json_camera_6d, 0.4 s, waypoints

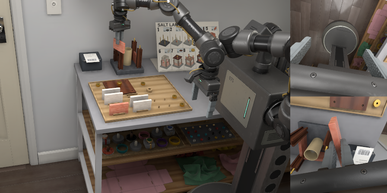R -143 -303 1930, -8 86 51, -76 28 -59, 11. L 206 32 1276, -8 85 52, -33 -52 79, 110. Base. Camera 982, 8 -85 -52
{"right": {"position": [-0.143, -0.303, 1.930], "rotation": [0.646, 0.432, -0.629, -0.759, 0.280, -0.587], "gripper": 0.011}, "left": {"position": [0.206, 0.032, 1.276], "rotation": [-0.941, 0.109, -0.321, -0.330, -0.516, 0.791], "gripper": 0.110}, "base": [0.000, 0.000, 0.000]}

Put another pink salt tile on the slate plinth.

{"right": {"position": [-0.148, -0.376, 2.010], "rotation": [0.327, 0.516, -0.792, -0.942, 0.107, -0.319], "gripper": 0.000}, "left": {"position": [0.206, 0.032, 1.276], "rotation": [-0.941, 0.109, -0.321, -0.330, -0.515, 0.791], "gripper": 0.110}, "base": [0.000, 0.000, 0.000]}
